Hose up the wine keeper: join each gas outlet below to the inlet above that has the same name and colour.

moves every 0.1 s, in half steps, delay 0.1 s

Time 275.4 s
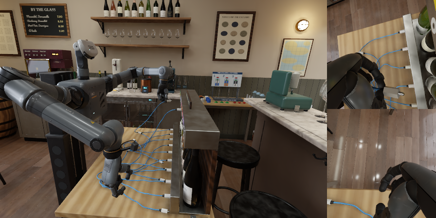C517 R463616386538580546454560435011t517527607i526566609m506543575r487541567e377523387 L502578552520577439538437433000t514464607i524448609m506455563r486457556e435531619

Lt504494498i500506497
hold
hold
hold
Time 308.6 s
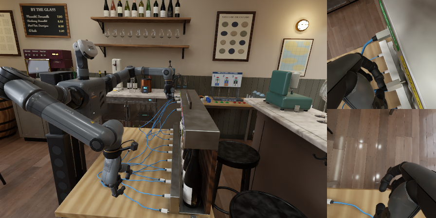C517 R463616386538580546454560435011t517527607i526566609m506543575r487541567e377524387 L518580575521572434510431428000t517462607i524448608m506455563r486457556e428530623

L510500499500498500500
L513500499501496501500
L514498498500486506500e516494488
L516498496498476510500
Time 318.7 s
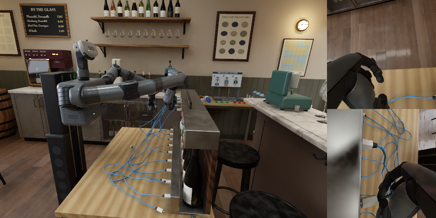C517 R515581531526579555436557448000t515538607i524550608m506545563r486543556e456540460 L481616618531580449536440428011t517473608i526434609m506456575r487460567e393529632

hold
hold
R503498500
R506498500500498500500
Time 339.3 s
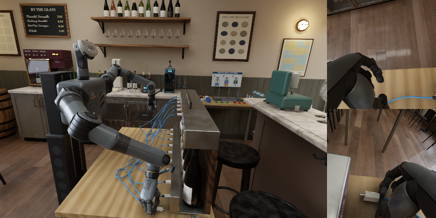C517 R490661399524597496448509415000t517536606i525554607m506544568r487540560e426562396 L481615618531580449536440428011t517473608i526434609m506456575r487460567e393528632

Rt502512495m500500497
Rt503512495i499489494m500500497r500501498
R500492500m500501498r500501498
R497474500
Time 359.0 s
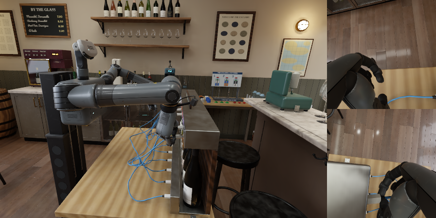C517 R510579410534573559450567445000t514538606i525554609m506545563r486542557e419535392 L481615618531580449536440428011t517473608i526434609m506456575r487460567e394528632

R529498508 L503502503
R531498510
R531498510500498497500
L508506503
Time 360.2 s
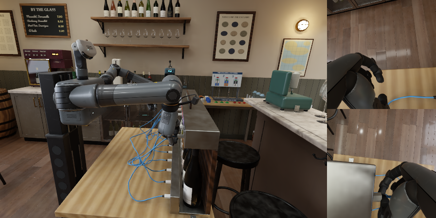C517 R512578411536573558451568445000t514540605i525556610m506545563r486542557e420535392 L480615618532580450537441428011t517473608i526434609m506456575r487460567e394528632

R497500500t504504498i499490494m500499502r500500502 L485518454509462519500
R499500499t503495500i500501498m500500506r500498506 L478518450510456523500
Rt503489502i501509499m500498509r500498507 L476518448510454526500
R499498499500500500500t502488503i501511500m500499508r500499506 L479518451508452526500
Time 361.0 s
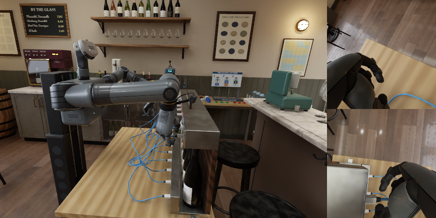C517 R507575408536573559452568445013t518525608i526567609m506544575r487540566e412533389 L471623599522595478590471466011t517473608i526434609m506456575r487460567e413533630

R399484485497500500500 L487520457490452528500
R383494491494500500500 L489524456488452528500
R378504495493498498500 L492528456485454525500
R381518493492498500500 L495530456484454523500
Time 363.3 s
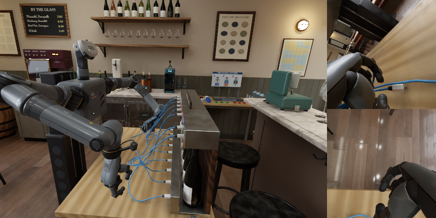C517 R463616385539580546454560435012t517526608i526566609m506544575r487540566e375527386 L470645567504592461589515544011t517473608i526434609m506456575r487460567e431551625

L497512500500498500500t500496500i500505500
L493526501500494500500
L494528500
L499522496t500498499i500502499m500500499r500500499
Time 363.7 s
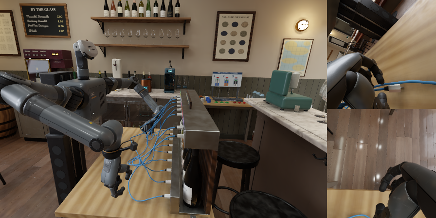C517 R463616385539580546454560435012t517526608i526566609m506544575r487540566e375527386 L469649566505592461587515546005t517469608i525439609m506456575r487460567e431553625

L500514492t500501500i500501500m500501500r500500499
L498510489t500501499i500502499
L496508490t501496497i500507497m500500498r500500498
L493508490t500499500i500499500m500499500r500500501
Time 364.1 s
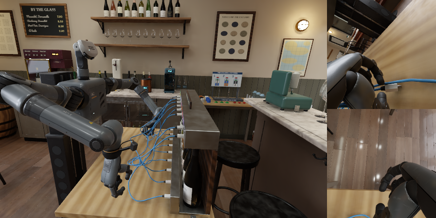C517 R463616385539580546454560435012t517526608i526566609m506544575r487540566e375527386 L469651564505592461587515546003t517469607i525442608m506457575r487460566e432555624

L493508490r500500501
L495508488m500500501
L496508490
L499508490t500497500i500502500
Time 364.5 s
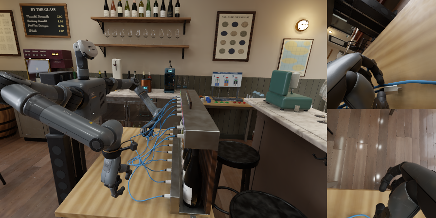C517 R463616385539580546454560435012t517526608i526566609m506544575r487540566e375527386 L467653562505592461587515546004t517468608i525439608m506456575r487460567e433556624

L499508490t500494500i500504500
L499506493i500504500
Lt500501500i500505500
Li499505500
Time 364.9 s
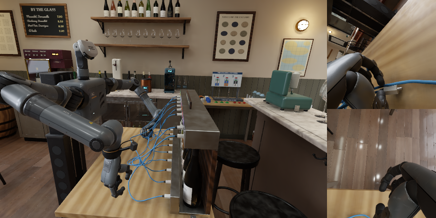C517 R463616385539580546454560435012t517526608i526566609m506544575r487540566e375527386 L467654561505592461587515546000t517465608i525442609m506456575r487460567e433557623

Li499505500
Li499505500
Li499506499
L500502500i499506499
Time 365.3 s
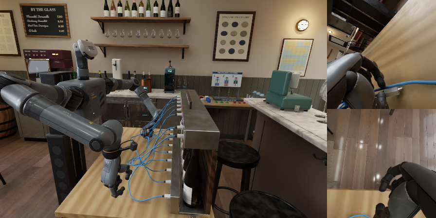C517 R463616385539580546454560435012t517526608i526566609m506544575r487540566e375527386 L467654561505592461587515546001t517469608i525446610m506456575r487460567e433557623

Lt501497499i500503498
Lt501493498i500505497m500500499r500500499
Li500505496m500500498r500500498
Lt501495498i500502497m500500499r500500499
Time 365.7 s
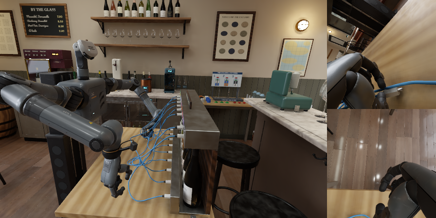C517 R463616385539580546454560435012t517526608i526566609m506544575r487540566e375527386 L467654561505592461587515546000t517466607i524449609m506456574r487460566e433557623

Lt501501500i501494500
Lt500506501i501488502m500500502r500500502
hold
Lt500505501r500500501
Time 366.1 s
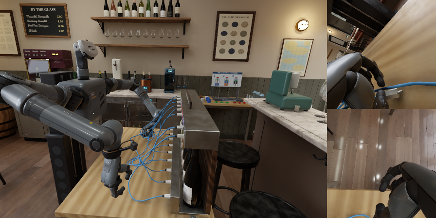C517 R463616385539580546454560435012t517526608i526566609m506544575r487540566e375527386 L467654561505592461587515546004t518468607i525439609m506456575r487460567e433557623

Lt499504501i500498500m500500501
hold
L500498500
L508494500
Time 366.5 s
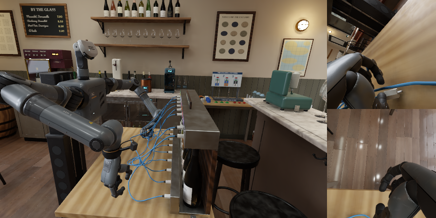C517 R463616385539580546454560435012t517526608i526566609m506544575r487540566e375527386 L467654561505592461587515546007t517471608i525438609m506456575r487460567e433557623

L515488502
hold
L504496499t500499500
hold
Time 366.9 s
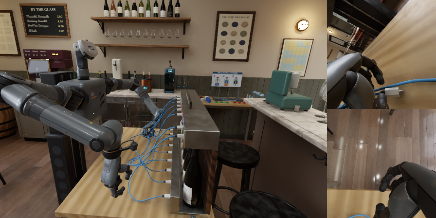C517 R463616385538580546454560435012t517526608i526566609m506544575r487540566e375527386 L469653561505592461587515546007t517471608i525438609m506456575r487460567e434556623

L500500500t500498500m500500499
hold
hold
L501498501
L501494510
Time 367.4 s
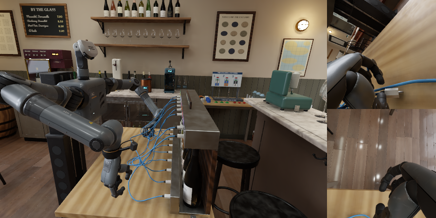C517 R463616385539580546454560435012t517526608i526566609m506544575r487540566e375527386 L469653561505592461587515546005t517469608i525438609m506456575r487460567e434556623

L502488520
L510490526
L520494528
L526504525
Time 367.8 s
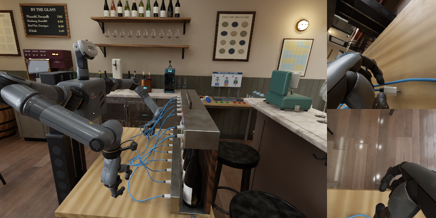C517 R463616385539580546454560435012t517526608i526566609m506544575r487540566e375527386 L472651566505592461587515546005t517469608i525438609m506456575r487460567e433555623

L526512519
L519514512
L510512505
L503506500
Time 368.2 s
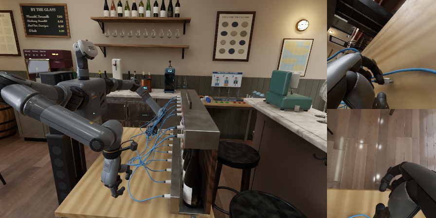C517 R463616385538580546454560435012t517526608i526566609m506544575r487540566e375527386 L476653569505592461587515546005t517469608i525438609m506456575r487460567e435558622

hold
L500500500
hold
Lt500503500i500497500
L494500497
L489502494
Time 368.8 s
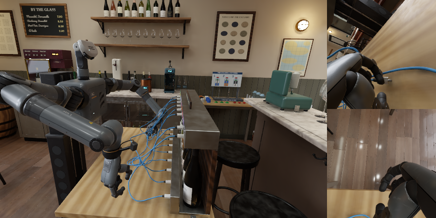C517 R463616385538580546454560435012t517526608i526566609m506544575r487540566e375527386 L476654569505592461587515546007t517471608i525437609m506456575r487460567e435558622

L482504492
L479504495
L477504496
L477504496
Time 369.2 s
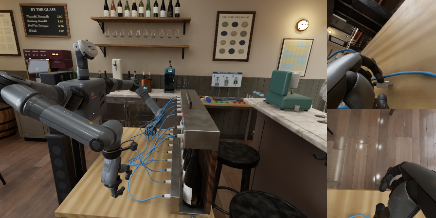C517 R463616385539580546454560435012t517526608i526566609m506544575r487540566e375527386 L471654567505592461587515546010t517472608i526435609m506456575r487460567e433558623

L485502490
L492500483
L498498477
L501498477
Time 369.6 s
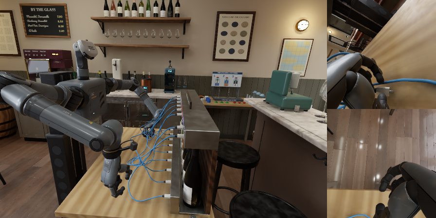C517 R463616385539580546454560435012t517526608i526566609m506544575r487540566e375527386 L469655565505592461587515546010t517472608i526435609m506456575r487460567e433558623

L502498479
L502500482
L500500489
hold
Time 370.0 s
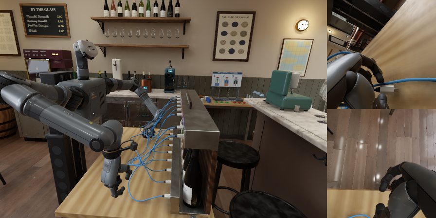C517 R463616385539580546454560435012t517526608i526566609m506544575r487540566e375527386 L469655560505592461587515546010t517472608i526435609m506456575r487460567e434558622

hold
hold
L501486510
L502474520e491478508
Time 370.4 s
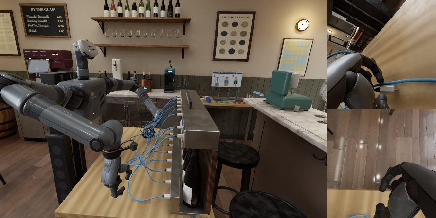C517 R463616385539580546454560435012t517526608i526566609m506544575r487540566e375527386 L469654560505592461587515546010t517472608i526435609m506456575r487460567e434557623

L509470530e493474507
L517474539
L528492539
L537512534
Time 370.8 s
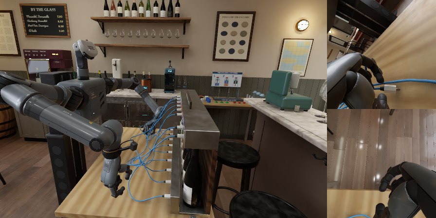C517 R463616385539580546454560435012t517526608i526566609m506544575r487540566e375527385 L473649569505592461587515546010t517472608i526435609m506456575r487460567e433554624

L532534525
L519546515
L503544506
L491530503
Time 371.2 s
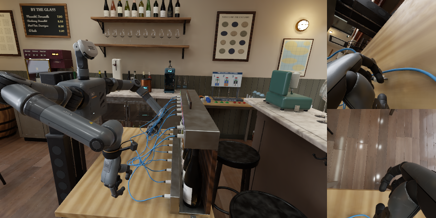C517 R463616385538580546454560435012t517526608i526566609m506544575r487540566e375527385 L478656572505592461587515546010t517472608i526435609m506456575r487460567e436560620

L480516502
L473506500
L470502497
L472502499
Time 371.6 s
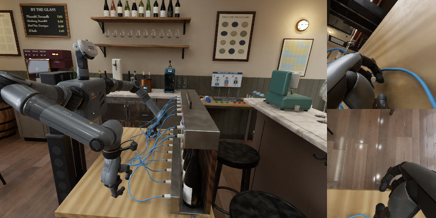C517 R463616385539580546454560435012t517526608i526566609m506544575r487540566e375527385 L473659572505592461587515546010t517472608i526435609m506456575r487460567e434560622

L482500498
hold
hold
hold
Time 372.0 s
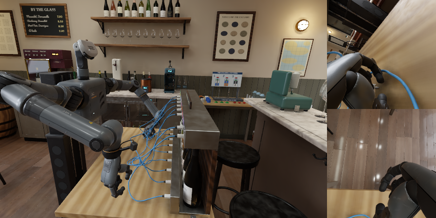C517 R463616385539580546454560435012t517526608i526566609m506544575r487540566e375527385 L470659572505592461587515546010t517472608i526435609m506456575r487460567e433559623

L495500488
L492500477500502500500
L491500470500514500500
L491498470500524500500
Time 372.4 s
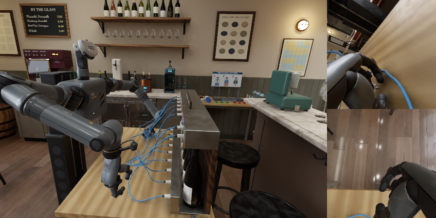C517 R463616385539580546454560435012t517526608i526566609m506544575r487540566e375527385 L469659569504592461588515545010t517472608i526435609m506456575r487460567e434560622

L495496472500518500500
L498494474
L498492477
L499490482
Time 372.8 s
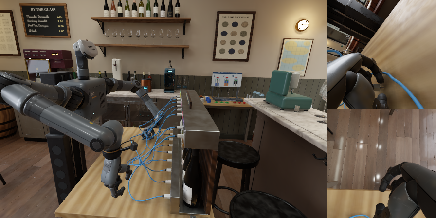C517 R463616385538580546454560435012t517526608i526566609m506544575r487540566e375527385 L468658563500592461592515535010t517472608i526436609m506456575r487460567e437560620

L501490483
L501490486
L500494492
hold
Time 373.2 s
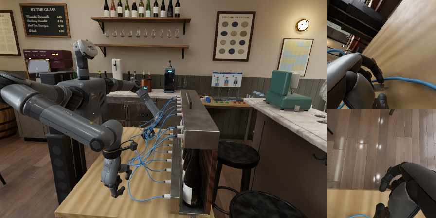C517 R463616385538580546454560435012t517526608i526566609m506544575r487540566e375527385 L468656560501592461592515535010t517472608i526435609m506456575r487460567e437559620

L500500500
hold
L500500500499500501500
L499502499492500500500
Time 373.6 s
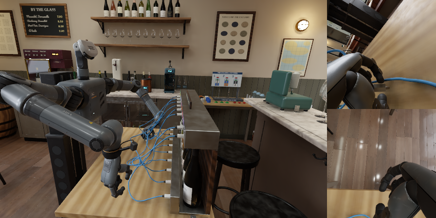C517 R463616385539580546454560435012t517526608i526566609m506544575r487540566e375527385 L468656560500592460592515535010t517472608i526435609m506456575r487460567e437560620

L497502497486500499500
L496504498482500501500
L496504498482500501500
L497502497482500501500
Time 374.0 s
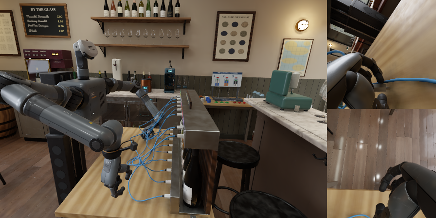C517 R463616385539580546454560435012t517526608i526566609m506544575r487540566e375527385 L468657559500587451592519533010t517472608i526435609m506456575r487460567e435563621

L499502496482500498500
L496504496485500498500
L495504494489500500500
hold
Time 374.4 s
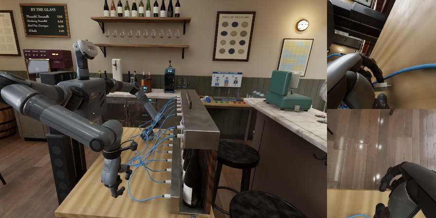C517 R463616385539580546454560435012t517526608i526566609m506544575r487540566e375527385 L467657557501580440592522531010t517472608i526435609m506456575r487460567e434565621

hold
hold
Lt501497500i500503500
Lt501495500i500505500
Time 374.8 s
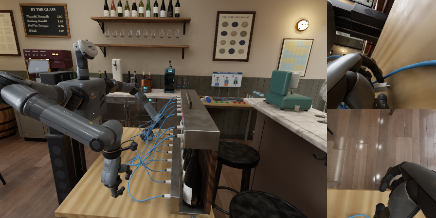C517 R463616385539580546454560435012t517526608i526566609m506544575r487540566e375527385 L467657557501579439592523531008t517471608i525437609m506456575r487460567e434566621

Lt500495500
Li500505500
Lt500501499i500502499
Lt501494497i499508496m500500498r500500498
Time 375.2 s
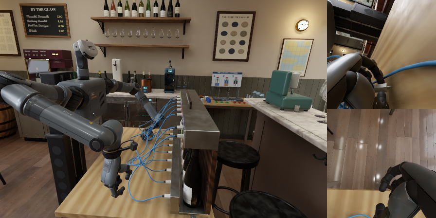C517 R463616385539580546454560435012t517526608i526566609m506544575r487540566e375527385 L467657557501579439592523531004t517469608i525440609m506456574r487460567e434566621

Lt502488494i499513492m500500497r500500497
Lt502485493i499514492m500500497r500500497
Li499514492m500500497r500500497
Lm500500497r500500497
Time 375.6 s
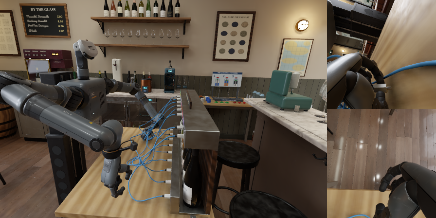C517 R463616385539580546454560435012t517526608i526566609m506544575r487540566e375527385 L467657557501579439592523531001t516467606i525443608m506456571r487460563e434566621

Lm500500497r500500497
Lt504486494m500500497r500500497
hold
Li499514492m500500497r500499497
hold
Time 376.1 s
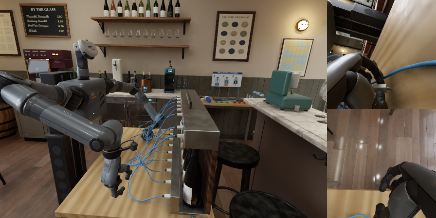C517 R463616385539580546454560435012t517526608i526566609m506544575r487540566e375527385 L467657557501579439592523531001t516467607i525443608m506456567r487460559e434566621

hold
Lm500499498r500499499
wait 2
L501490516
L500478533e490476512
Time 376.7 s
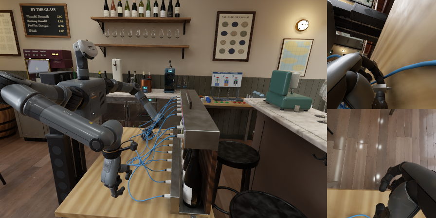C517 R463616385538580546454560435012t517526608i526566609m506544575r487540566e375527385 L467656559501580439592523531001t516467607i525443608m506455564r487458557e434565621

L498464548500498500500e482466519
L494456558504496502500e475460523
L483456564517484503500
L471460565527474505500
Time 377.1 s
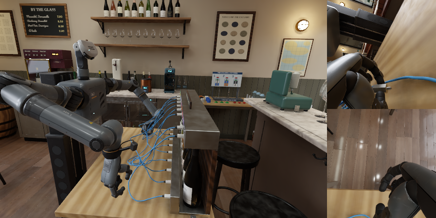C517 R463616385538580546454560435012t517526608i526566609m506544575r487540566e375527386 L465647572504585447589521541001t516467607i525443609m506455564r487458557e427555627

L457468559534468507500
L447476552536464510500
L440486542536462513500
L437496532536462516500
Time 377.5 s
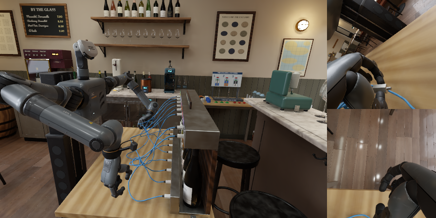C517 R463616385539580546454560435012t517526608i526566609m506544575r487540566e375527386 L453643583508596474573512567001t516467607i525443609m506455564r487458557e412542633

L433506522536464518500
L430512513536464521500
L426518506535464523500
L426522500530464524500
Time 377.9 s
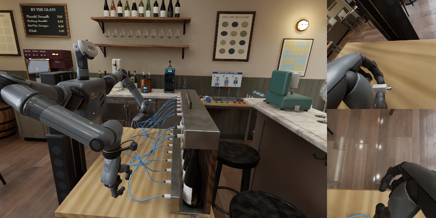C517 R463616385538580546454560435012t517526608i526566609m506544575r487540566e375527386 L437646587496600501551501586001t516467607i525443609m506455564r487458557e403536634

L428532493529466525500
L437542488525472524500
L471552475514482515500
L504556466505492506500
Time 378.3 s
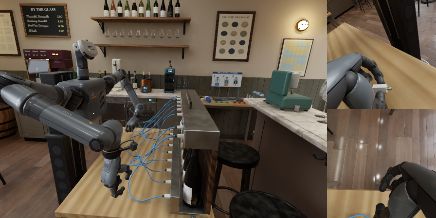C517 R463616385539580546454560435012t517526608i526566609m506544575r487540566e375527386 L427654584482597513536494593001t516467607i525443609m506455564r487458557e406540634

L522548468503498503500
L525532477r500499499e541530492
L515514486t503491496i499508495m500500502r500500502e524510494
Lt502501500i500497499m500501507r500501505
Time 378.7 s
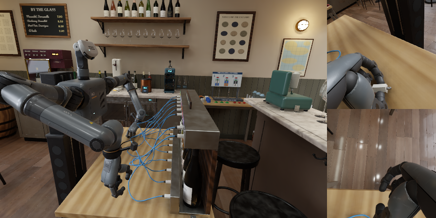C517 R463616385538580546454560435012t517526608i526566609m506544575r487540566e375527386 L431661579480597515535493593001t515466606i525443608m506455564r486458557e415547632

L501504501t502508503i501490501m500500508r500504507
Lt502510503i501489501r500502508
Lt501510503i501489502m500500505r500500508
Lt501508501i501491502m500500503
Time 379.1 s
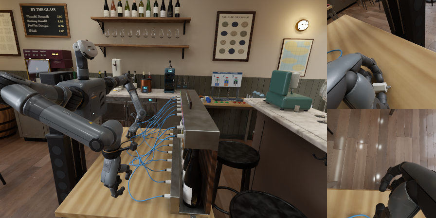C517 R463616385539580546454560435012t517526608i526566609m506544575r487540566e375527386 L431661579480597514535493593012t518474608i526434608m506456572r487461566e415547632

Li501493502m500500503r500499504
Lt500504500m500500503r500499502
Lt499498499i500500501m500501501r500500498
Lt500491498i500506499m500500498
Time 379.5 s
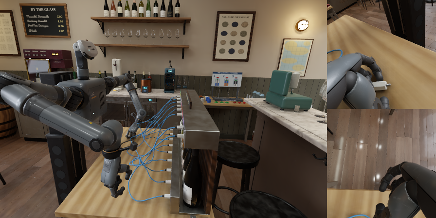C517 R463616385539580546454560435012t517526608i526566609m506544575r487540566e375527386 L431661579480597514535493593018t518478608i526431608m506456574r487460569e415547632

Lt501485496i499512496m500500497r500500497
Lt501485495i499513495m500500497r500500497
L504492499501494499500t499505501i500495502m500500502r500500499
L509482495501488499500t499509502i501491504m500500504r500500501
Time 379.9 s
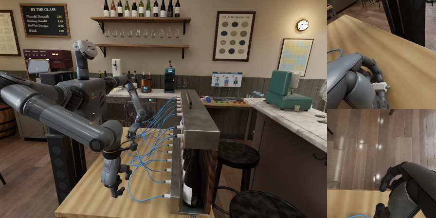C517 R463616385538580546454560435012t517526608i526566609m506544575r487540566e375527386 L431661578480597514533493594004t518468605i525439606m506456572r487460565e414546632

L517484489503486497500t499511503i501490504m500500504
L523494484503488497500t500504501i500497501
L516500488i500501500
L506500497500498500500t500499500
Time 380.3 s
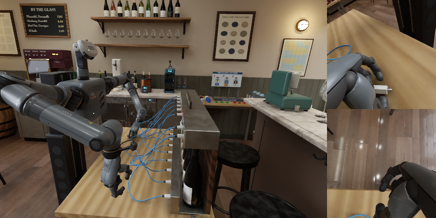C517 R463616385539580546454560435012t517526608i526566609m506544575r487540566e375527386 L435659576480597515526491596016t517476608i526431609m506456575r487460567e415546632

Lt500499500m500500499
R499500501
L499500499
hold
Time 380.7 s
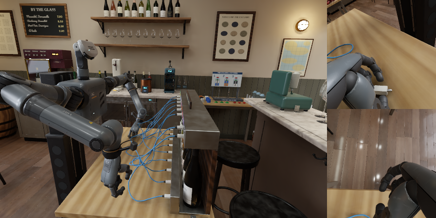C517 R463616385539580546454560435012t517526608i526566609m506544575r487540566e375527386 L435659576480597514525491596015t517476608i526432609m506456575r487460567e414546632

hold
hold
L509500492500508500500t500497500i500503500
L519500482500514500500t500498499i500503499r500500499
